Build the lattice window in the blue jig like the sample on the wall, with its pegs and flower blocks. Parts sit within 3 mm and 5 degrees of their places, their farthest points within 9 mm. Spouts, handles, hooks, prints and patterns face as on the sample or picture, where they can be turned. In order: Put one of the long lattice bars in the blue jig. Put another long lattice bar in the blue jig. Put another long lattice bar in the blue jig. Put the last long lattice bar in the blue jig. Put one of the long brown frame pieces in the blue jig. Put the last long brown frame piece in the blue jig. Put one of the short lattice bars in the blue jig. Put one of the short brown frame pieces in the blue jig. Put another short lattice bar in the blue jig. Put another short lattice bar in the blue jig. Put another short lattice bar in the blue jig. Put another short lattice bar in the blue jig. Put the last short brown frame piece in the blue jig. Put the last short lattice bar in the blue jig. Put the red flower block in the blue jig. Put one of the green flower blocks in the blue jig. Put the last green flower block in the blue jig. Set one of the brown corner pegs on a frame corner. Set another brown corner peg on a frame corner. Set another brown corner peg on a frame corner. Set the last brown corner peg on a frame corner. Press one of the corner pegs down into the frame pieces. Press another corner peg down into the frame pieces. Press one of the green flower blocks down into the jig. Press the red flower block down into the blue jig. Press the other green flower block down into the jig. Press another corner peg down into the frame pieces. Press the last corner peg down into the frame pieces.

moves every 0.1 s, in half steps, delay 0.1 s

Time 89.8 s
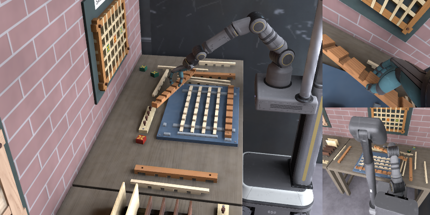C532 R516746697490597478408500540028t514519605i518559606m503560605e615664705

R485500372500462500500
R488506392500468500500
R491514415500474500500
R494532443498482500500
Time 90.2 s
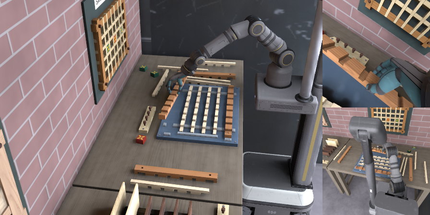C532 R515746680494597477403500524028t514519605i518559606m503560605e613666703

R496544466498488501500
R498544483
R500534494t500506499
R500520498
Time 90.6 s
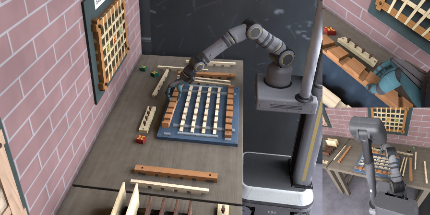C532 R514753674495597476402499517028t514519605i518559606m503560605e609671701

hold
hold
hold
hold
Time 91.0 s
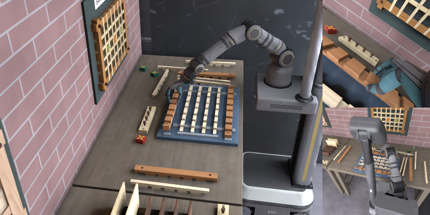C532 R514754674495597476402499517028t513519605i518559606m503560605e609671701

hold
R502498500502500499500
hold
R504500501504498499500
R504500501504498499500
R504500501
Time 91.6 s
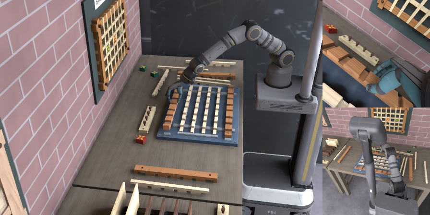C532 R515754674496597477401500517028t513519605i518559606m503560605e609671701

hold
hold
hold
hold
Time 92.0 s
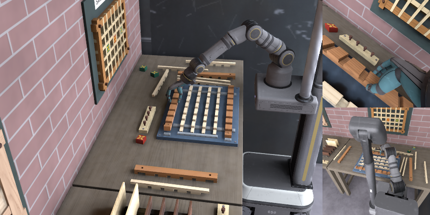C532 R515754674496598478401500516028t513519605i518559606m503560605e609671700

R502500500502500499500
hold
R500500500502500499500
R500500500502500499500
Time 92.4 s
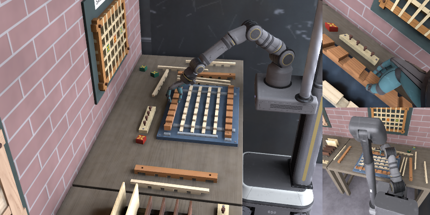C532 R515755674497598479401500516028t513519605i518559606m503560605e609671700

hold
hold
hold
hold
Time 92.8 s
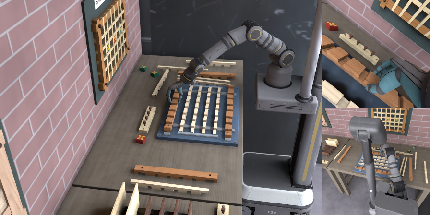C532 R515755674497598480401501516028t513519605i518559606m503560605e609671699

hold
R500502502
R500504502500502502500
R500506502
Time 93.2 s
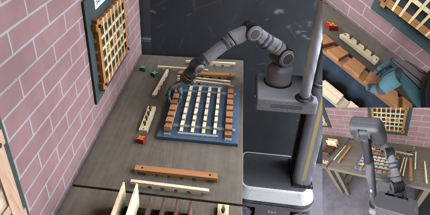C532 R515755674497598480401500517028t513519605i518559606m503560605e609672699

R501508502
R501510502
R502512500
R500512500
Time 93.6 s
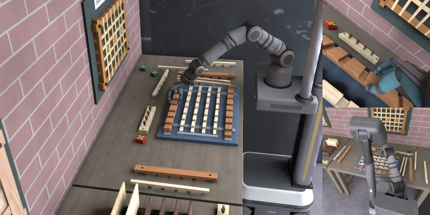C532 R515756674496598480402500517028t513519605i518559606m503560605e609672699

R500510500
hold
Rt499506499
hold
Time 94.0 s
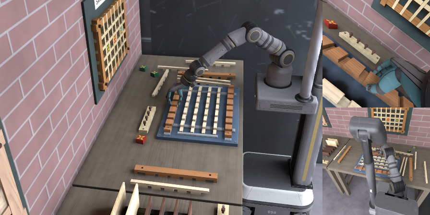C532 R515758674496598480402500517028t513519605i518559606m503560605e609673698

hold
R500502502t500505499i500496499m500499500
Rt500502500i500499500
Rt500499500i500501500m500501500
Rt500499500i500502500
